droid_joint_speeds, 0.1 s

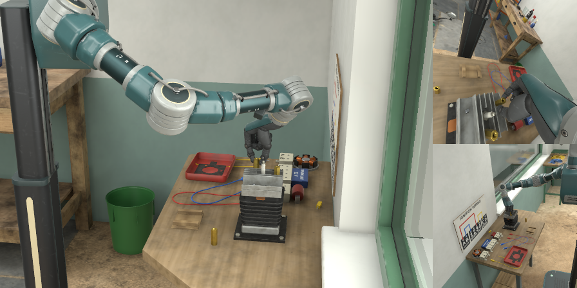R joints 56 28 -60 68 94 -97 -101, 524 -97 184, 1 1 -100, -70 71 0, 7, tips 15 31 124, 15 62 126, 6 43 74, -10 40 66, -22 39 59. Torso joints 876. Base. Camera 475 -1678 829, -3 93 -36, 100 4 0

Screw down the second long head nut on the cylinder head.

[-0.02, 0.02, 0.03, 0.02, 0.01, 0.05, 0.09, 0.98, 0.000, 0.016, -0.007, 0.000, 0.021, -0.008, 0.000, 0.000, 0.000, 0.000, 0.000, 0.000, 0.000, 0.000, 0.000, 0.000, 0.000, 0.000, 0.00]
